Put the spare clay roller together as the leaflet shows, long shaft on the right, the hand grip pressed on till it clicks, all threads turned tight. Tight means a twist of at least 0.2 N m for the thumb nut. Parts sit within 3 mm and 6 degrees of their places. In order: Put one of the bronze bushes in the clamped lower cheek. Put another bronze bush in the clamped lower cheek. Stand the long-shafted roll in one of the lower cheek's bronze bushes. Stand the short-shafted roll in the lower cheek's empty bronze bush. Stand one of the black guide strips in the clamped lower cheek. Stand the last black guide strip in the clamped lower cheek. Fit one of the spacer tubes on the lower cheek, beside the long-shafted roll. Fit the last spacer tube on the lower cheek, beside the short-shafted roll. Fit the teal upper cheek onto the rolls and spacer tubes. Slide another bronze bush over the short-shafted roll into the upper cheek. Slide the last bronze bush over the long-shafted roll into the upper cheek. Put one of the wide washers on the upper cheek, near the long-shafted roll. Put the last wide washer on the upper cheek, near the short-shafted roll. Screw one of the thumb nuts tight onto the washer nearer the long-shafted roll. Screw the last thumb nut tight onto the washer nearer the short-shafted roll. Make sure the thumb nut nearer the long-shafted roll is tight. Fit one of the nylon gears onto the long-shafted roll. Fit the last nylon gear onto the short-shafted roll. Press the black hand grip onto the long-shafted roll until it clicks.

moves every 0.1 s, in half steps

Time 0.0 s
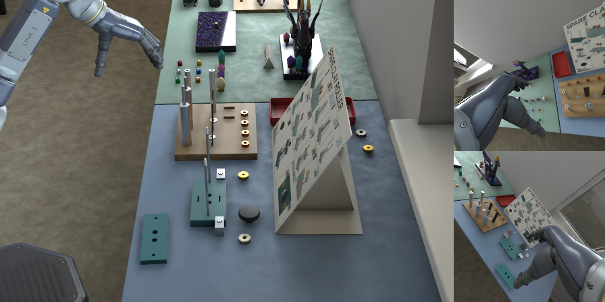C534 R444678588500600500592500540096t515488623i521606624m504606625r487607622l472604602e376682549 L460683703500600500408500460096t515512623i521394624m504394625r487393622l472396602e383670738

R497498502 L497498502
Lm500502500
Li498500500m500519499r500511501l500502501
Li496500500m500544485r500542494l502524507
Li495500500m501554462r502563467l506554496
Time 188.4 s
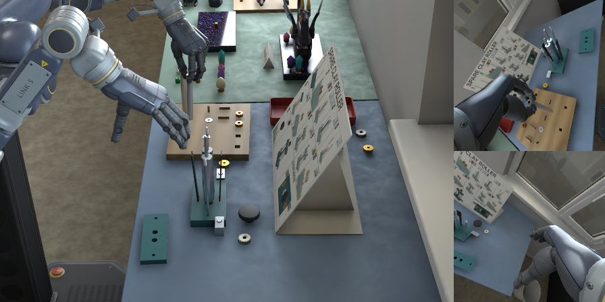C534 R462678522500600500600500499096t515488623i521606624m504606625r487607622l472604602e384683513 L469723658501600500429501571007t516464624i524443625m506442625r490458556l478458551e437698752

L480470402e596446420
L484468402
L489466401
L491464402
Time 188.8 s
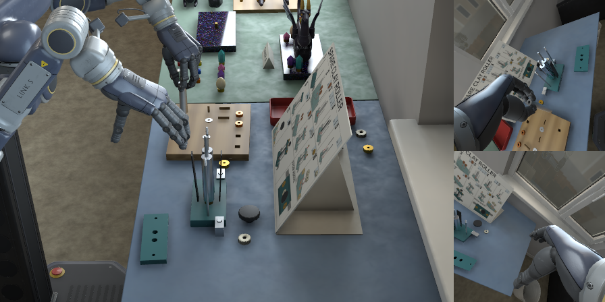C534 R462678522500600500600500499096t515488623i521606624m504606625r487607622l472604602e384683513 L466716635501600500429501570006t516464624i524443625m505442625r490457556l478458551e456687732

L496462402e552452393
L500462404e539454399
L504460404e528460401
L510460405e519466401
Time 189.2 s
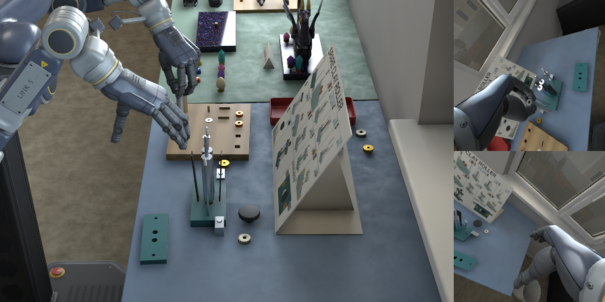C534 R462678522500600500600500499096t515488623i521606624m504606625r487607622l472604602e384683513 L467707613501600500429500570006t516464624i524443625m505442625r490457556l478458551e466677709

L516460408e511472407
L523460408e503474409
L531460408e497476411
L538462413e492482418
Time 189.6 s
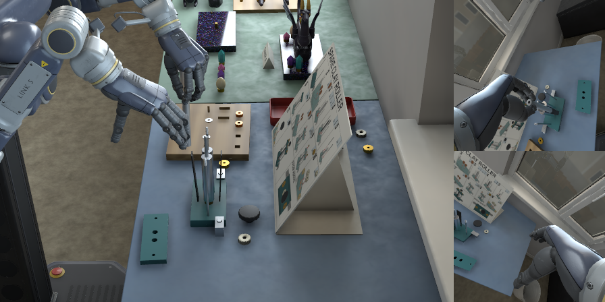C534 R462678522500600500600500499096t515488623i521606624m504606625r487607622l472604602e384683513 L473699592500600500429500570006t516464624i524443625m505442625r490457556l478458551e466671688

L543466422e487484421
L541476437e486488436
L536488455
L522504479
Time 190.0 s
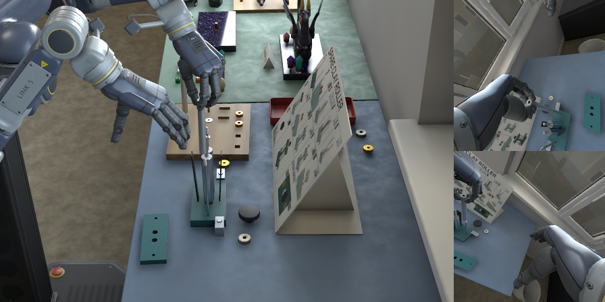C534 R462678522500600500600500499096t515488623i521606624m504606625r487607622l472604602e384682513 L482695579501600501429500570006t516464624i524443625m505442625r490457556l478458551e464668674

L507514496
L499510503
hold
hold
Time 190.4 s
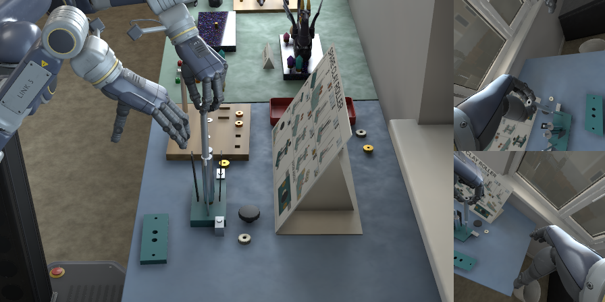C534 R462678522500600500600500499096t515488623i521606624m504606625r487607622l472604602e384683513 L482697579501600500429501570006t516464624i524443625m505442625r490457556l478458551e464669673

hold
hold
hold
hold
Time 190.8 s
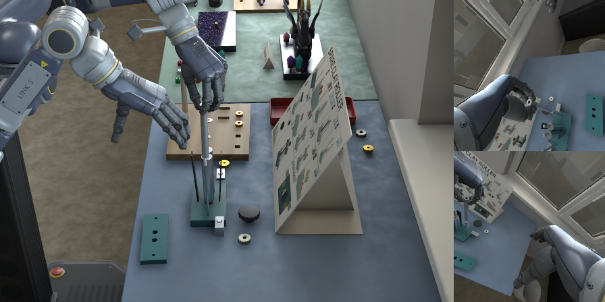C534 R462678522500600500600500499096t515488623i521606624m504606625r487607622l472604602e384683513 L482697579501600500429501570006t516464624i524443625m505442625r490457556l478458551e464669673

L496500505499500498500
L494502506
L494506506499500498500
L496506505
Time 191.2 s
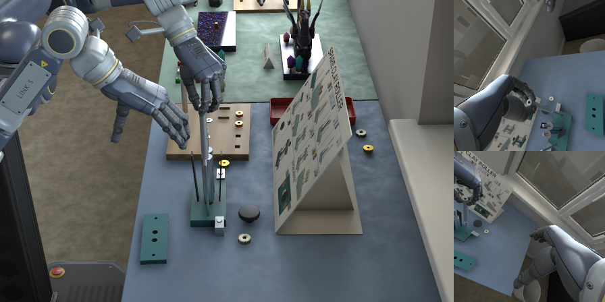C534 R462678522500600500600500499096t515488623i521606624m504606625r487607622l472604602e384683513 L482698579502600499429502570006t516464624i524443625m505442625r490457556l478458551e464670674

L497506502
L497506502
L497508502t499490496
L497508502
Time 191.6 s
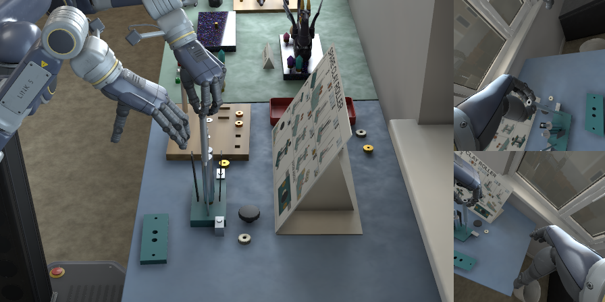C534 R462678522500600500600500499096t515488623i521606624m504606625r487607622l472604602e384683513 L481700579502600499429502570006t515464624i524443625m505442625r490457556l478458551e464671675

L497508502
L499508503
L499504503
hold
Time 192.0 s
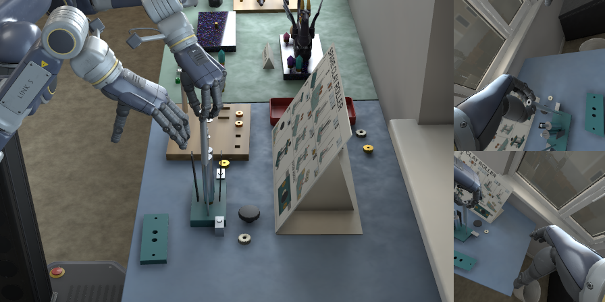C534 R462678522500600500600500499096t515488623i521606624m504606625r487607622l472604602e384683513 L482702579502600499429502570006t515464624i524444625m505442625r490457556l478458551e465672675

hold
hold
L497512502
L497528502
L498544504e504520507
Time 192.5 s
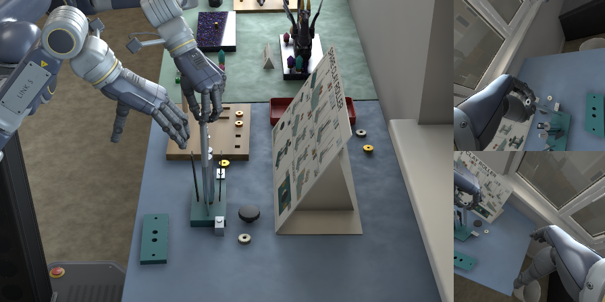C534 R462678522500600500600500499096t515488623i521606624m504606625r487607622l472604602e384683513 L481705579502600499429502570006t515464623i524444624m505443624r490457556l478458551e465673675

L498562504e504524507
L499570503
L499572503
L499570503
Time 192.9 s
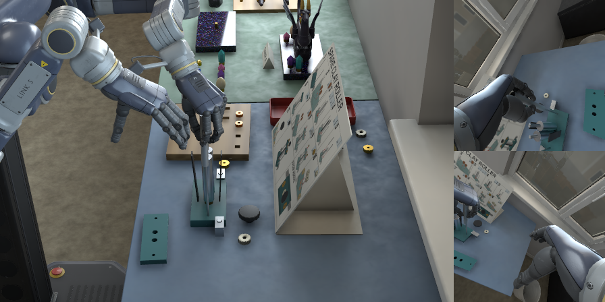C534 R462678522500600500600500499096t515488623i521606624m504606625r487607622l472604602e384683513 L482718579502600499429502570006t514464623i524445624m505442624r490457556l478458551e466679677

L498570504
L498568504e501528506
L498558504e500522504
L497548502
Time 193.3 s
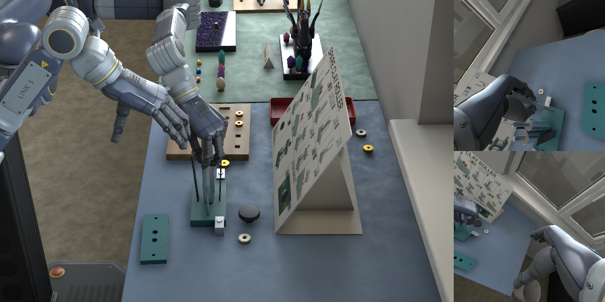C534 R462678522500600500600500499096t515488623i521606624m504606625r487607622l472604602e384683513 L481733579502600499429502570006t514464623i524444624m505442625r490457556l478458551e466686678

L497536502t501492498i499503499m500505498
L498524501t500497500i500501500m500502500
L499516503t500501500i500499500m500499500
Lt500502500i500498500m500498500
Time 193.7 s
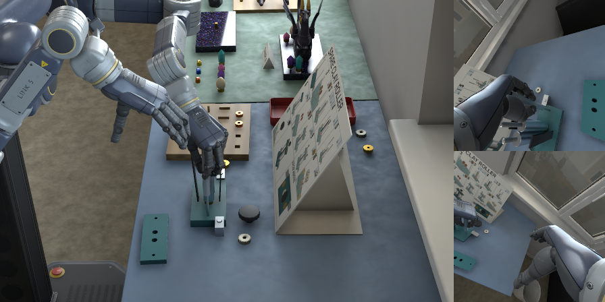C534 R462678522500600500600500499096t515488623i521606624m504606625r487607622l472604602e384683513 L482738579502600499429502570009t514466624i524443625m505441625r490457556l478458551e466690678

Lt500503500i500497500m500497500
Lt500504500i500496500m500496500
hold
Li500496500m500497500r500502504l501502502
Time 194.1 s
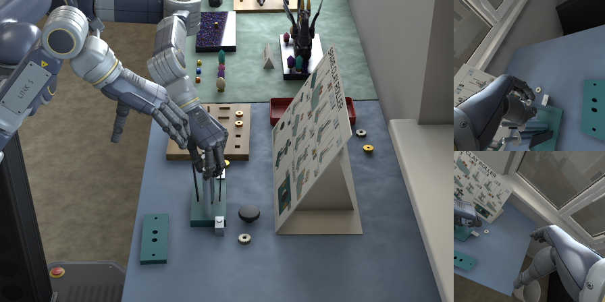C534 R462678522500600500600500499096t515488623i521606624m504606625r487607622l472604602e384683513 L482738579502600499429502570017t514470624i524439625m505437625r490457556l478458551e466690678

Lt501502500i500496500l501502503
Lm501498500r500502507l500502506
L498486501i500498501r500500504
L497472502r500500504
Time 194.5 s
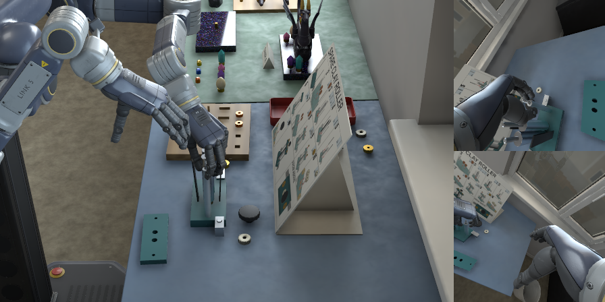C534 R462678522500600500600500499096t515488623i521606624m504606625r487607622l472604602e384683513 L482736579502600499429502570021t515471624i524435625m506435625r490459563l478461557e466689678

L497458502l501500502
L498446504t500503500i500497500m500497500r500500502
L495430510l500500502e503462501
L493418519r500501501l500500501e501454506
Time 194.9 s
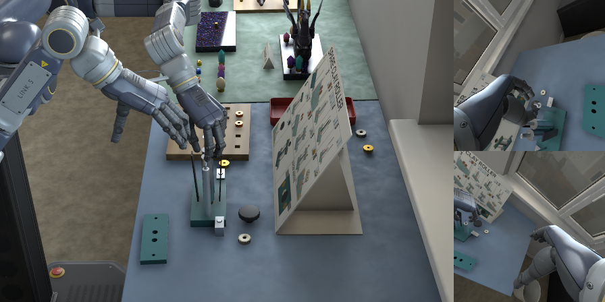C534 R462678522500600500600500499096t515488623i521606624m504606625r487607622l472604602e384682513 L481723581502600499429502570026t515473624i524432625m506432625r490459565l479461559e466684678

L488428533r500501501e503462524
L485450552
L485472575
L484490592
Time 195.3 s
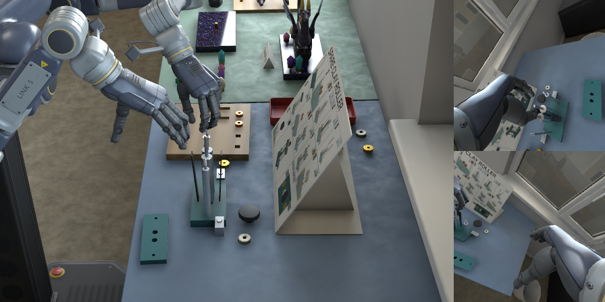C534 R462678522500600500600500499096t515488623i521606624m504606625r487607622l472604602e384683513 L478714593503600499429502570027t515474624i524432625m506432625r490460566l479461559e467678688

L482506600e499508594
L483516602e492510594
L485520601e485518598
L486522600e478522594
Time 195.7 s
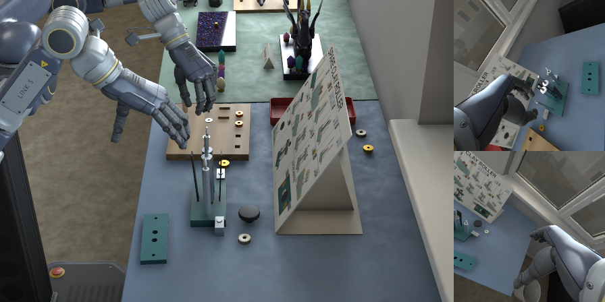C534 R462678522500600500600500499096t515488623i521606624m504606625r487607622l472604602e384683513 L475717616503600499429503570027t515474624i524432625m506432625r490460566l479461559e466681709

L486522600e469526594
L485522601e459526598
L485520601
L485520601504500502500
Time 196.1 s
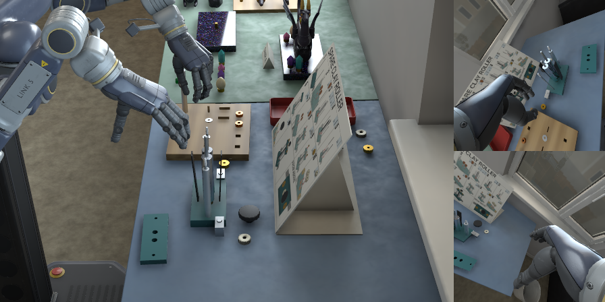C534 R462678522500600500600500499096t515488623i521606624m504606625r487607622l472604602e384683513 L473722638502600499429502570027t515474624i524432625m506432625r490460566l479461559e457687732

L486518600
L486518600e417528591
L485516601e406528584
L483514602e394530577
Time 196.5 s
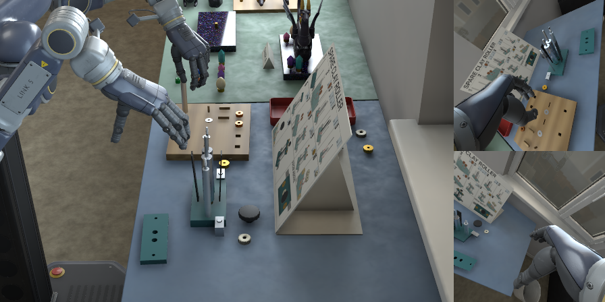C534 R462678522500600500600500499096t515488623i521606624m504606625r487607622l472604602e384683513 L470726660502600500429501570027t515474624i524432625m506432625r490460566l479461559e439694751

L483512602e385530566
L483512602e378530554
L479510600e375530541
L477506596e382528526
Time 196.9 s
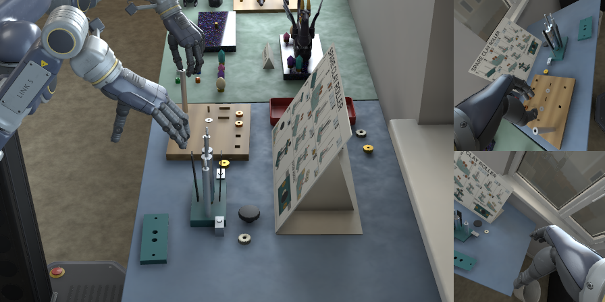C534 R462678522500600500600500499096t515488623i521606624m504606625r487607622l472604602e384683513 L466728682502600500429501570027t515474624i524432625m506432625r490460566l479461559e412701763

L479504581e402522513
L483504560e428514504
L490508534
L494514513
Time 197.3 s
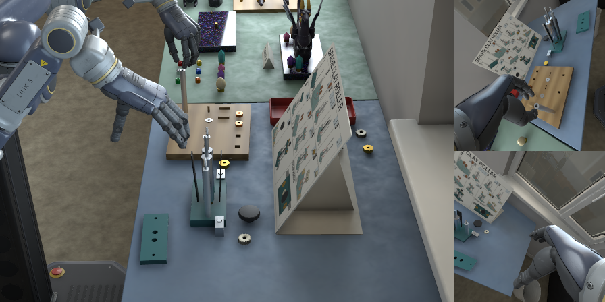C534 R462678522500600500600500499096t515488623i521606624m504606625r487607622l472604602e384683513 L463730693502600500429501570027t515474624i524432625m506432625r490460566l479461559e395705765

L498510504
hold
hold
hold
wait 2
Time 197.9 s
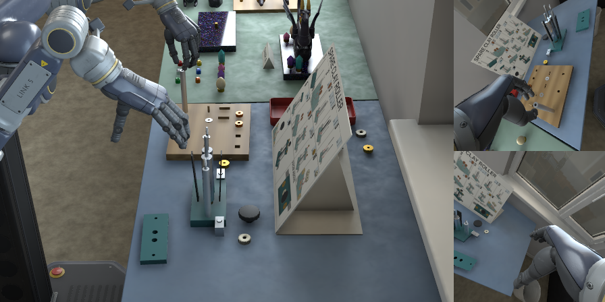C534 R462678522500600500600500499096t515488623i521606624m504606625r487607622l472604602e384683513 L463731693501600501429500570027t515474624i524432625m506432625r490460566l479461559e394706765

L498508501
L498518501
L498524501
L499526503t500497500i500504500m500504500
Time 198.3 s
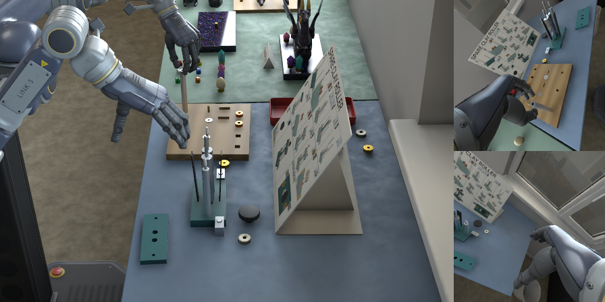C534 R462678522500600500600500499096t515488623i521606624m504606625r487607622l472604602e384683513 L463735693501600501429500571027t515474624i524432625m506432625r490460566l479461559e393708764

L499522503t500496500i500505500
L498514501i500505500m500505500
L498506501t500497500i500505500m500505500
L497502499t500497500i500505500m500505500
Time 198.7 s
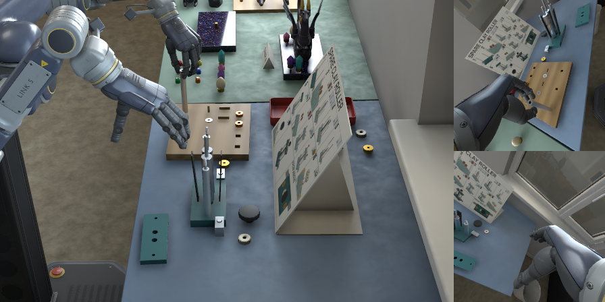C534 R462678522500600500600500499096t515488623i521606624m504606625r487607622l472604602e384683513 L463738693501600501429500570016t515469624i524439626m506438625r490460566l479461559e392711763

Li500506500m500505500
Lt500497500i500506500m500505500
Lt500497500i500506500m500505500
Lt500501500m500505500
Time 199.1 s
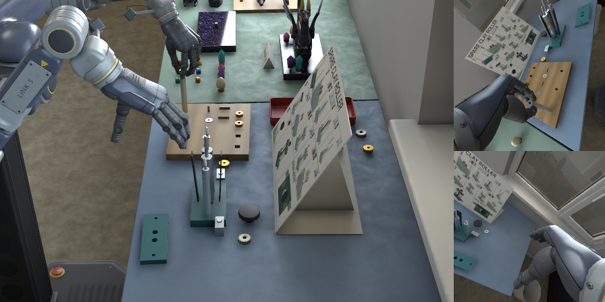C534 R462678522500600500600500499096t515488623i521606624m504606625r487607622l472604602e384683513 L463738693501600501429501570009t515468624i525445626m506444626r490460566l479461559e392711763

Lt500497499i499502499m500501499
Lt501491497i498503498m500502498r500500498l500500499
Lt501485496i498505498m499503498r500500497l501500497
Li499506498m499504498
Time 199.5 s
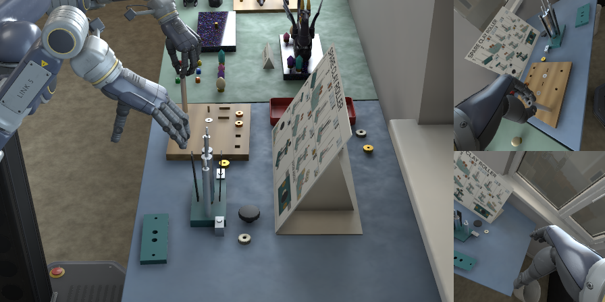C534 R462678522500600500600500499096t515488623i521606624m504606625r487607622l472604602e384683513 L463738693501600501429500570007t515466624i524445626m506444625r490460563l479461557e392711763

L498498501m500505498r500500497l501499497
L498492501t501489497i498508497m500506497r500500497
L498484501t501490497l500500498
L498478501i498507497r500500497l500500498
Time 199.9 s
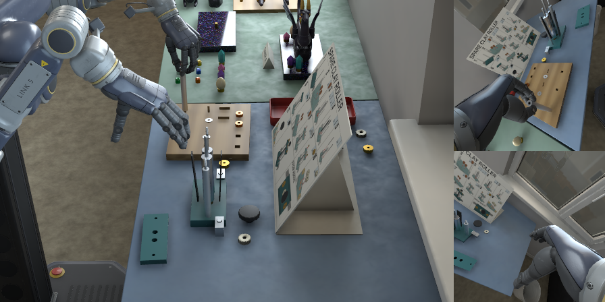C534 R462678522500600500600500499096t515488623i521606624m504606625r487607622l472604602e384683513 L463736693501600501429500570006t515466624i524445626m506444625r490460560l479460555e392710763

L498476501
L500474496i499506498r500499497l500499498
L500474488498500501500
L504468465e549468507
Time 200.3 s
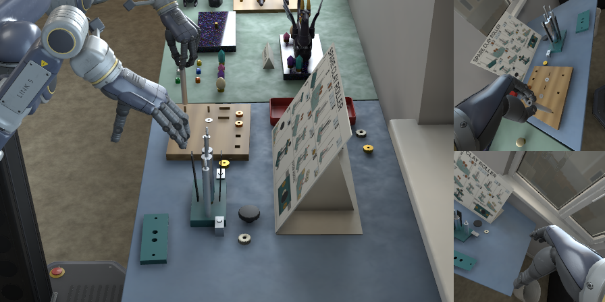C534 R462678522500600500600500499096t515488623i521606624m504606625r487607622l472604602e384683513 L463730691501600500429501570006t515466624i524446626m506444625r491459557l479459552e396707764

L510460444r499499499l500499499
L514454428
L518452419
L519452416r500499499l500500499e615434469
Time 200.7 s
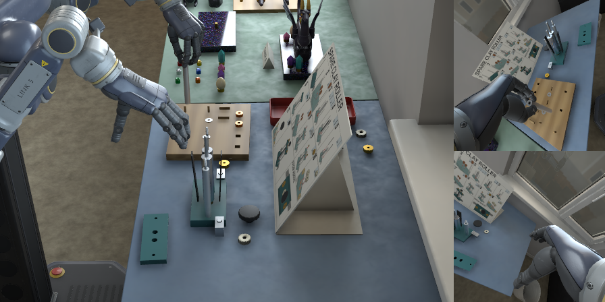C534 R462678522500600500600500499096t515488623i521606624m504606625r487607622l472604602e384683513 L467720674501600500429500571006t515466624i524446626m506444625r490458557l478458552e418696763

L519452416
L520454415
L520456415
L519456413499494498500
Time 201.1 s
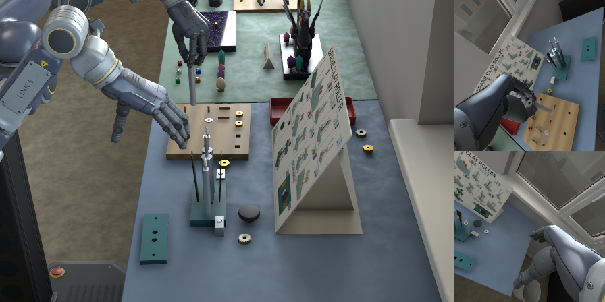C534 R462678522500600500600500499096t515488623i521606624m504606625r487607622l472604602e384683513 L472710655501600500429500570006t515466624i524446626m506444625r490458556l478459551e441682751

L519458413499486498500e575434419
L521460412500480500500e565428411
L521462412500474500500
L521464412499474498500
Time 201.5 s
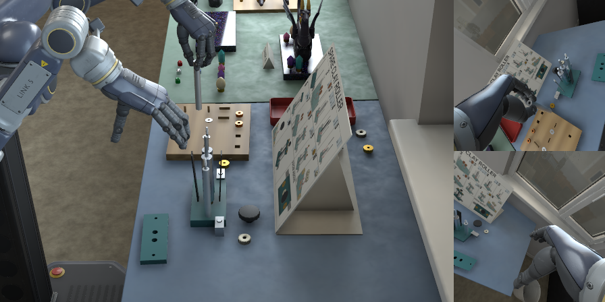C534 R462678522500600500600500499096t515488623i521606624m504606625r487607622l472604602e384683513 L477702635501600501418500557006t515466624i524446626m506444625r490458556l478459551e456667730

L520466410499478498500
L518470411499486498500e525460400
L516474415
L512480432
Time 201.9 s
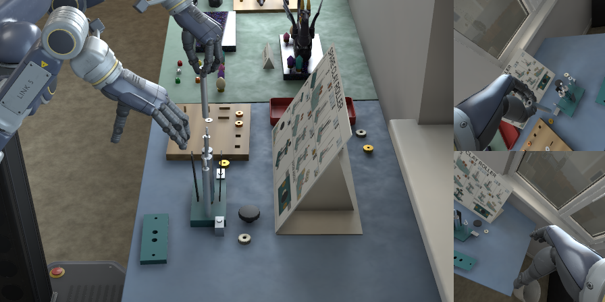C534 R462678522500600500600500499096t515488623i521606624m504606625r487607622l472604602e384683513 L481696615501600501413501550006t515466624i524446626m506444625r490458556l478459551e462659708

L507490454
L503504477
L500512496
L497510502
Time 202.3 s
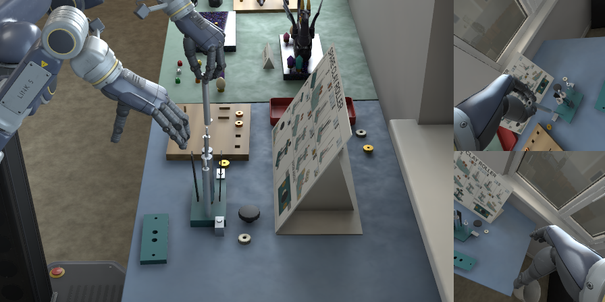C534 R462678522500600500600500499096t515488623i521606624m504606625r487607622l472604602e384683513 L482697610501600501413501550006t515466624i524446626m506444625r490458556l478459551e463659701

hold
hold
hold
hold
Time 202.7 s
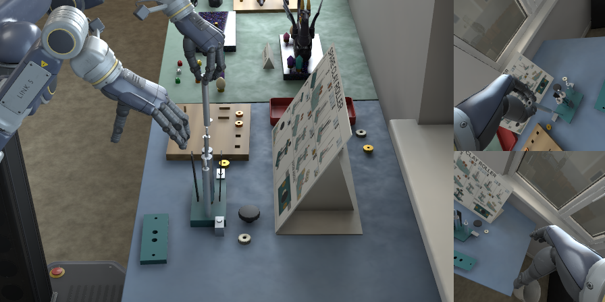C534 R462678522500600500600500499096t515488623i521606624m504606625r487607622l472604602e384683513 L482697610501600500414501550006t515466624i524446626m506444625r490458556l478459551e463660701

L499498503
Lt500489496m500505498r500499500
hold
hold
L497500502498500501500
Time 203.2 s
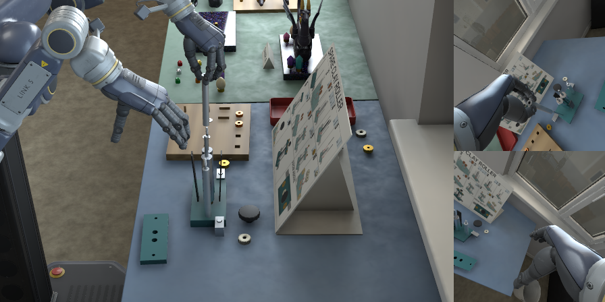C534 R462678522500600500600500499096t515488623i521606624m504606625r487607622l472604602e384683513 L482697610501600500414501550006t515466624i524445626m506444625r490457556l478459551e463660702

L497504502497500502500
L498506504497500502500
L499506503
L498506501
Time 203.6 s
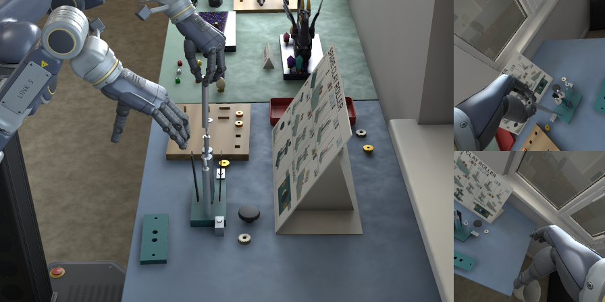C534 R462678522500600500600500499096t515488623i521606624m504606625r487607622l472604602e384683513 L482698610500600499414501550006t515466624i524445626m506444625r490457556l478459551e464661703

L497506502
L497508502
L498512504
L499498503500500500500
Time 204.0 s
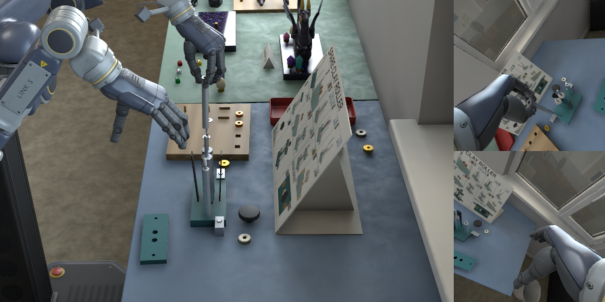C534 R461678522500600500600500499096t515488623i521606624m504606625r487607622l472604602e384683513 L482699610500600498414501550006t515466623i524446626m506444625r490457556l478459551e464662702

hold
hold
L497500502
hold
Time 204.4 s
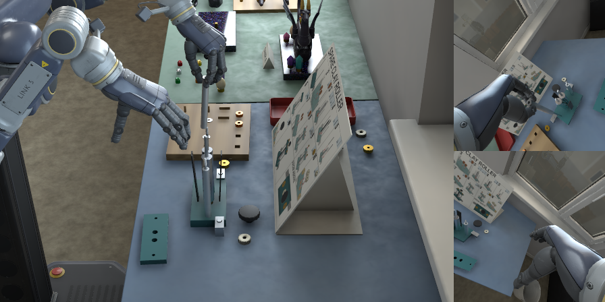C534 R462678522500600500600500499096t515488623i521606624m504606625r487607622l472604602e384683513 L483699610500600498414501550006t515466623i524446626m506444625r490457556l478459551e464662702

hold
hold
L498496504
L497494502
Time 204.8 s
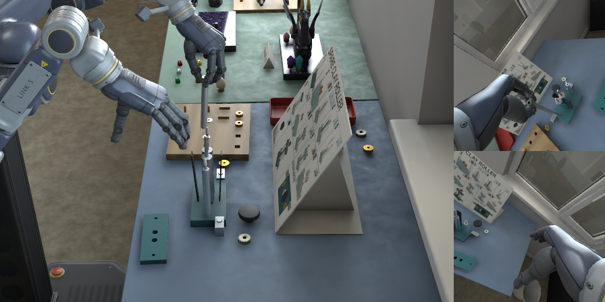C534 R462678522500600500600500499096t515488623i521606624m504606625r487607622l472604602e384683513 L482698610500600498414501550006t515466623i524446626m506444625r490457556l478459551e464662702

L497492502
L497490502
hold
hold
